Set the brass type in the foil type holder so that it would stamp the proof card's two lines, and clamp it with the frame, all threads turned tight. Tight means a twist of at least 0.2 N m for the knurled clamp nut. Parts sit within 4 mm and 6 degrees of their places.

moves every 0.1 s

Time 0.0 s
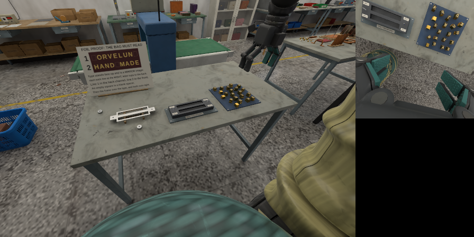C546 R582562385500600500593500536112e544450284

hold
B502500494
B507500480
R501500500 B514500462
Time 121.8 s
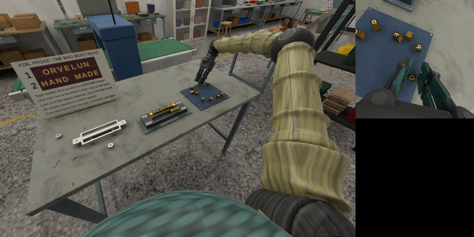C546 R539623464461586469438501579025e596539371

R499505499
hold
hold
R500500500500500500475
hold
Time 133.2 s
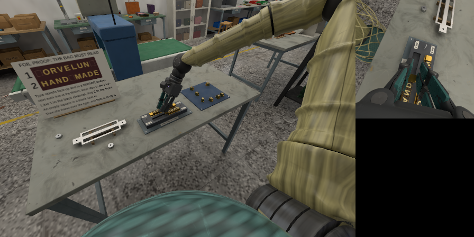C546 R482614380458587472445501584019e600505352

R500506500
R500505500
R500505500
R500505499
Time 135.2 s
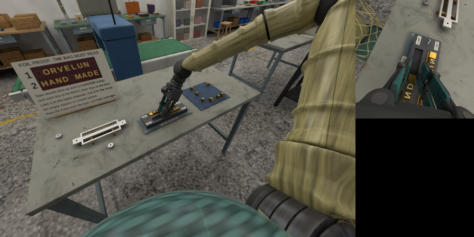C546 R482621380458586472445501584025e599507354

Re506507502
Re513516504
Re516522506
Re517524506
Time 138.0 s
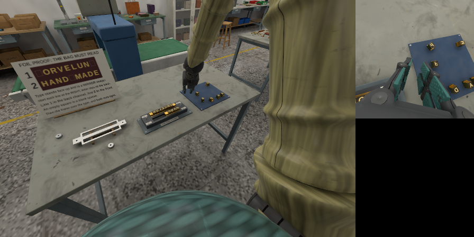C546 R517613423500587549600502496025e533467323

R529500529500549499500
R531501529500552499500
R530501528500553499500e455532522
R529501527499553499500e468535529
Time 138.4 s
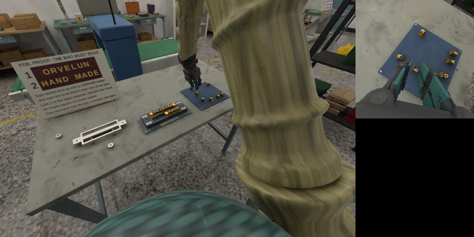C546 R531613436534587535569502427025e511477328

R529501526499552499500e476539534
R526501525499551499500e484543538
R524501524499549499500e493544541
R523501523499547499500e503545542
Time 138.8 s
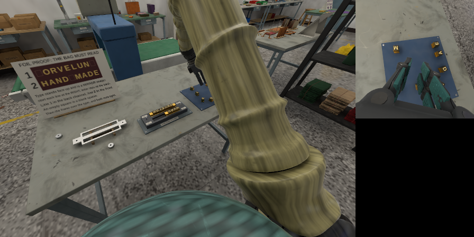C546 R542613447549587500500500400025e505494344

R522502522500545499500e512545542
R520502520500542499500
R518501519499539499500
R516502518499536500500
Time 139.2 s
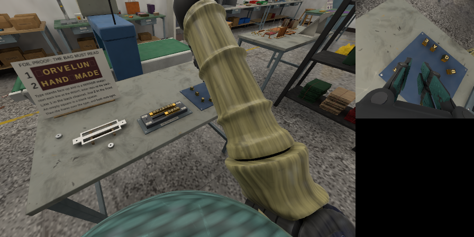C546 R550613456541587471442500418025e512512361

R515505517499533500500
R513507514499529500500e524539526
R510510512500525500500
R506511509500518500500
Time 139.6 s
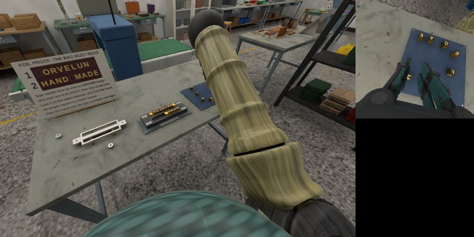C546 R556616462526587457414500449025e523528372

R505510505500510500500
R501507502500505500500
hold
hold
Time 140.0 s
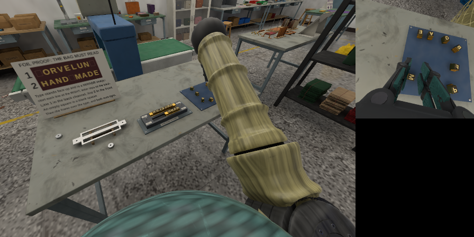C546 R556619463523586455411500455025e526533375

hold
R500500499
R500503500500500501500
R500507500
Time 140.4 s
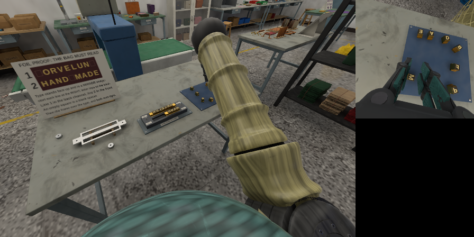C546 R556620463522587455411499455025e527533375

R501510500
R500512499
R499510499
R499506500
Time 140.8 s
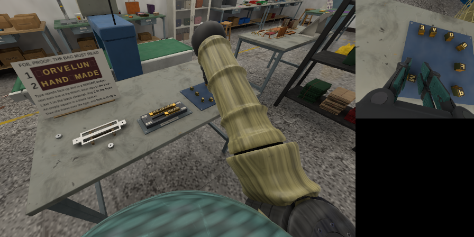C546 R556624463522587455411499455025e527536376

R500502500
hold
hold
R499499500500500500475
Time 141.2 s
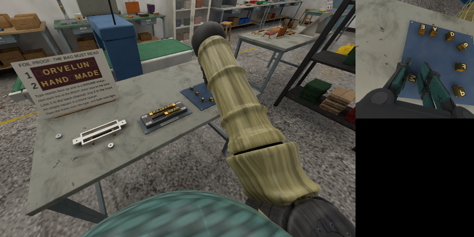C546 R557625463522587455411499455025e527536376

hold
hold
hold
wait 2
R500492499
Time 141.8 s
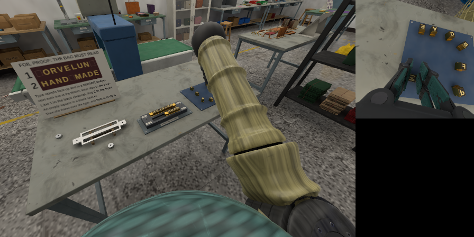C546 R556625463522587455411499455019e527536376

R500484499
R498476498500498500500
R496474496500494500500
R493475492500486500500
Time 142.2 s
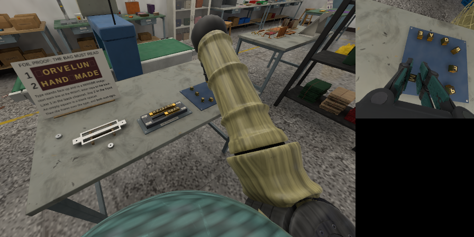C546 R556616462524587456413499451019e525531374

R490479487500479500500
R486485484500473499500
R485493483500469499500
R483498482500465499500
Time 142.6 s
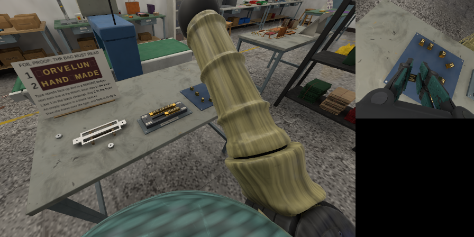C546 R551610456538587468437499422019e513516364

R481499480500462500500e471461465
R478498478500459500500e475458460
R476498477500457500500e480457458
R474498476500455500500
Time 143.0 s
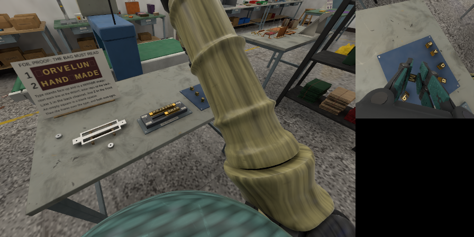C546 R543610447550586496493499400019e502499347

R473499476500453500500
R471499474500452500500
R470499473499450501500e516458461
R469499472499449501500e530459466
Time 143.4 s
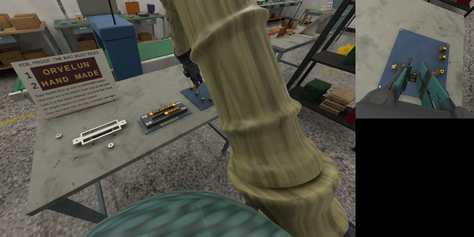C546 R531610436541586530561499421019e502481328

R468499471499448501500e540463472
R466500469499447501500e551467479
R466500469499448501500e564472488
R469500471499452501500e573479498
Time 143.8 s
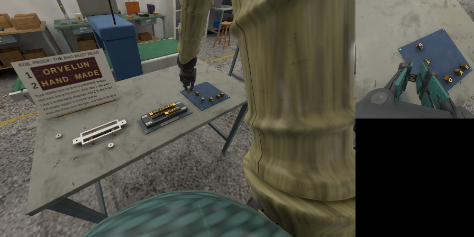C546 R516610423508587550599498488019e520467318

R472500473499456501500e582487506
R475499476499460501500e586496511
R478499478499465501500e587505515
R481500480499468501500e588514519
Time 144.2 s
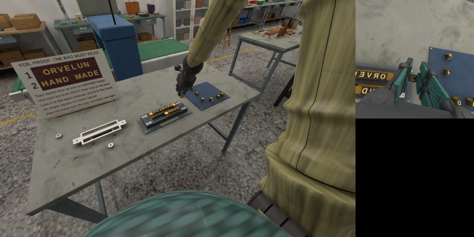C546 R504610411478587545588498547019e551464321

R482501480499468501500e587523522
R482501479499468501500e584531523
R482501479499468501500e577537524
R481501477498466500500e569543525
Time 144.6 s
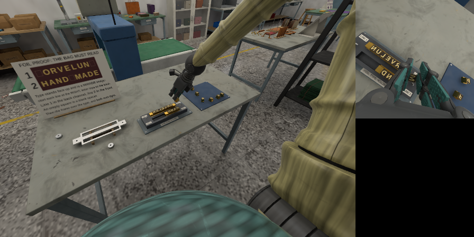C546 R496610402460587529556498583019e583475329

R479501475498462500500e562549528
R479500473498460501500e556556531
R480500473498461501500e546559532
R482501475499463501500e527550530
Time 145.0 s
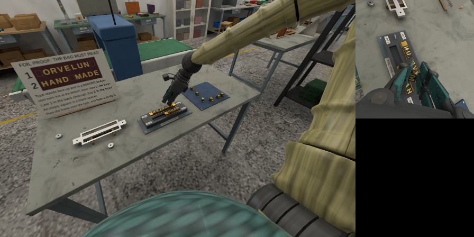C546 R486610389451587502502499600019e604495341

R484502477499466500500e512540527
R485503479498470500500e503534525
R487506482498474500500
R491507487498479500500
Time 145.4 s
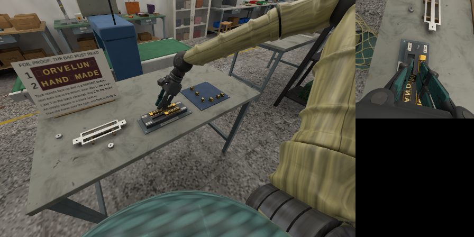C546 R479611380455587479456499590019e606508351

R495507492499487500500
R498505496499494500500
hold
hold
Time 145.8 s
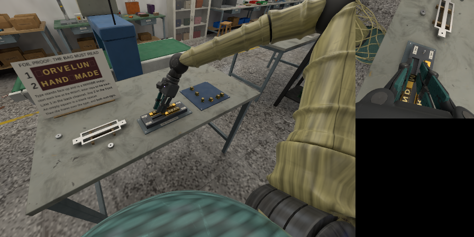C546 R478613377458587473445500584019e604512355

hold
hold
R499500499
R500503500
R500505500
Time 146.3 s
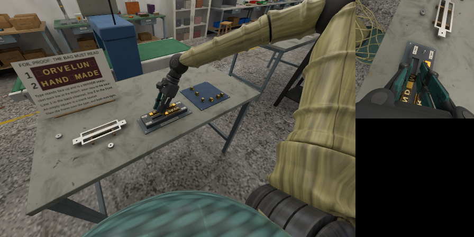C546 R478614377459587472445500584019e604512355

R500505500
R500505500
R500505499
R500505499
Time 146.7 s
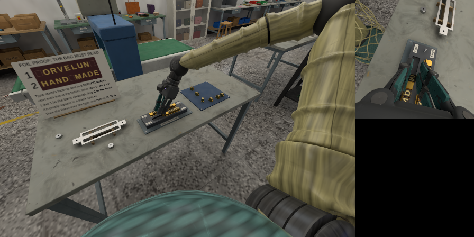C546 R478616377458587472445501584019e604513356

R500505500
R500505500
R499506500
R500506500
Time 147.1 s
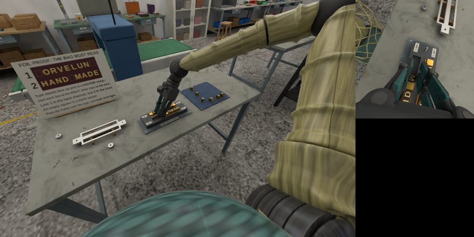C546 R478619377458587472445501584019e603514356

R501504501
R502503501
hold
hold
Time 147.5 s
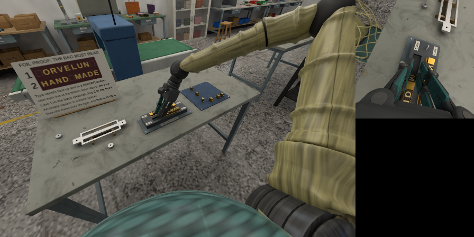C546 R479620378458587472445501584019e603515357

hold
R500501500500501500510
R500501500500501500506
R500501500500500500500
hold
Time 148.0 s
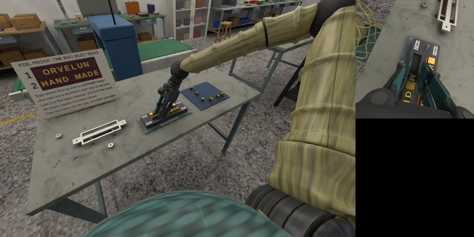C546 R479621378458587473446501584025e603515357

hold
R499499499
hold
hold
R500499500
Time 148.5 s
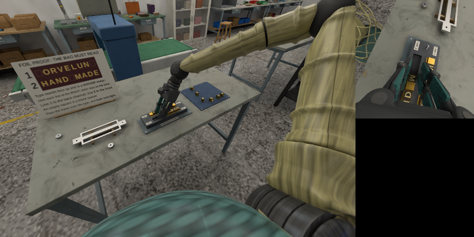C546 R479620378458587473446501584025e603515357

R500496500
R500492500
R503489502
R509488505
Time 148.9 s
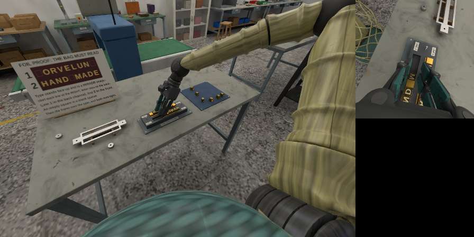C546 R480617379458587473446500584025e604514356

R522489511500499500500
R534490518
R545494525500499500500
R552498529e537521487
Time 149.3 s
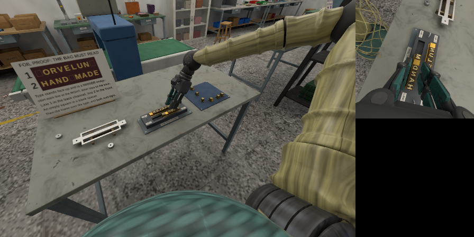C546 R496613388458586472445500583025e616517351

R558500532500498500500e538524486
R563500534e535523485
R565500535500498499500e532522485
R566501536500498499500e528521486
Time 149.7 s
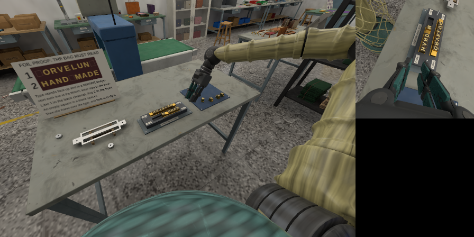C546 R523613402458586471443500582025e632528344

R565501536500498499500e523519488
R563500535500498499500e518518491
R559501533
R554504530500498499500
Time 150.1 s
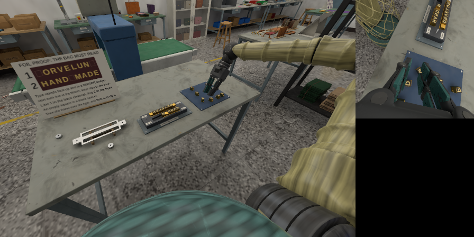C546 R549614417459586470441499581025e641536339

R546507525
R538510521
R524510513
R511509506
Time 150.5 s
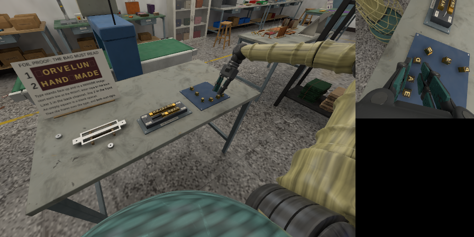C546 R563618425459586470440500580025e642539339

R503505502
R500501500501499499500
hold
hold
